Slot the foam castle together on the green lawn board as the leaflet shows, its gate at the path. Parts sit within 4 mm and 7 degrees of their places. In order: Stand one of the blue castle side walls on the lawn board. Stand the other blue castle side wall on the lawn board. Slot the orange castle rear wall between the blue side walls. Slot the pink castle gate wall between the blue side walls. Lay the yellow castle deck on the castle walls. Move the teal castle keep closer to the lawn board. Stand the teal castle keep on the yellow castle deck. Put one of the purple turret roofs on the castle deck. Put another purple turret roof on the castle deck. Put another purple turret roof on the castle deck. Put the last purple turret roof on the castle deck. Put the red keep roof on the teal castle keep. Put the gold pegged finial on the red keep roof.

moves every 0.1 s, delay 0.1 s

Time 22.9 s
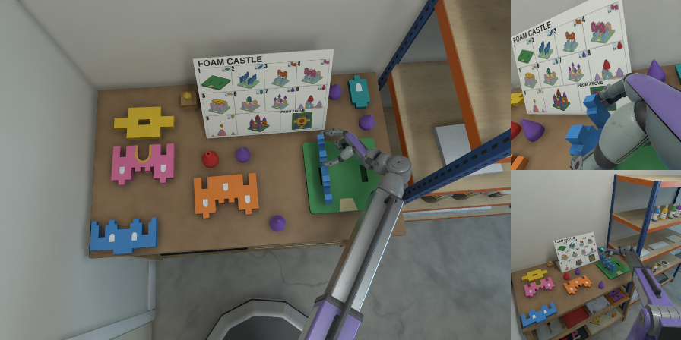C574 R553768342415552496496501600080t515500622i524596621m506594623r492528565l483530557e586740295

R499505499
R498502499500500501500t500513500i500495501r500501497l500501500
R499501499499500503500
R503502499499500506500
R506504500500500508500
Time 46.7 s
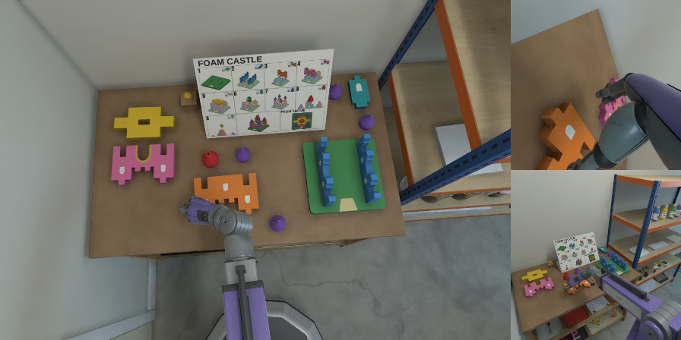C574 R456779299496586551400500492093t515491622i523602619m506604623r491531579l482532570e489729255

R501511499t500504500m500495500
R500512499t500504500i500496501m500495500
R500515500t500504500i500496501m500495500
R501518500t500504500m500496500
R501517500t500501500i500502500m500499500r500500499
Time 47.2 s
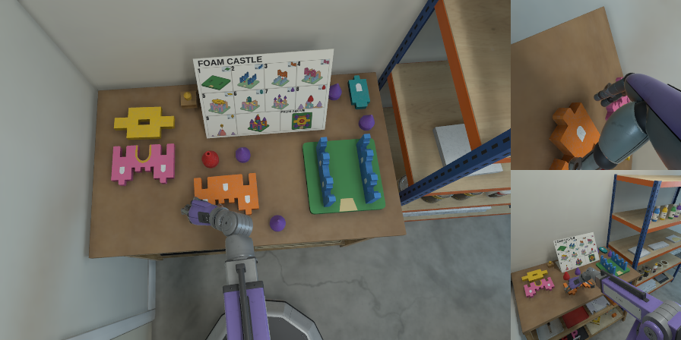C574 R456787299496586551400500492084t515497622i523596621m506597623r491531579l482532570e489736255

R500513500t500506500i500499500m500497500r500500498l501500499
R500509499t500502500i501500500m500499500r500500499l501500501
R501506499i501500500
Ri500499501l500500501
hold
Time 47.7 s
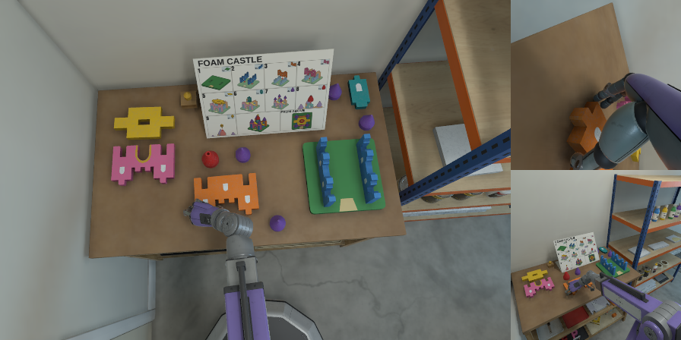C574 R456793299496586551400500492079t515501622i524596621m506594623r491531578l482532570e489740255

hold
hold
Rt500501500i500499500m500499500
Rt500504500i500496501m500495500
Rt500508500i500492501m500492500
Rt500510500i500490501m500490500
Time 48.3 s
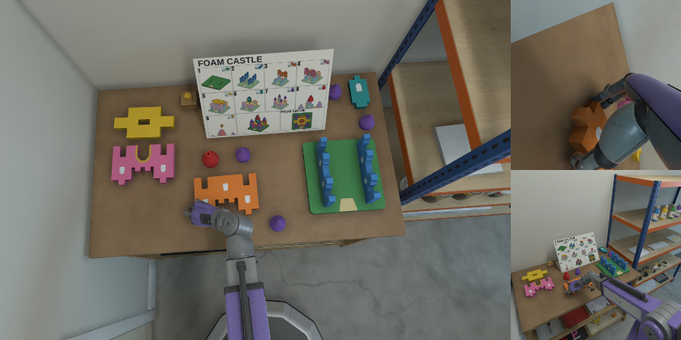C574 R456793299496586551400500492072t515504622i524591623m506590623r491531578l482532570e489740255

Rt500508500m500495500
Rt500497500i500499500m500499500
Rt500502500i500498501m500499500r500500499l501500500
Rt501508500i500496501m500496500r500499496l501500497
R500498500t501513499i499494500m500494499l502499496
R500489500r500499496
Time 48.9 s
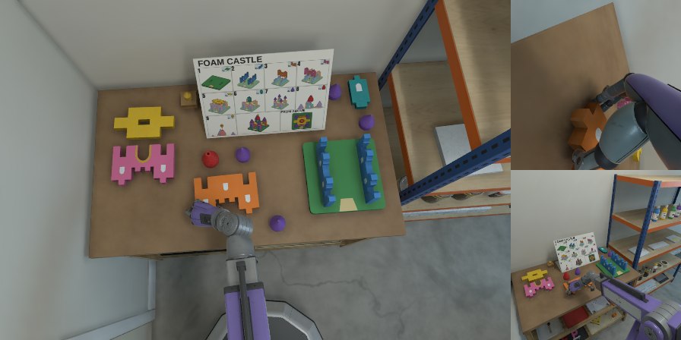C574 R456792299496586551400500492065t515506622i524587623m506585623r491531577l482532569e489740255

R500478500t501514499i499491500m500493499r500499496l502500496
R501467499503501501500r500499496l501500496
R501460500505502501500m500493499r500499496l501499496
R503454505505504501500t500514499i500493500r500499496l501499496
R505452511505506502500r500499496l501500496
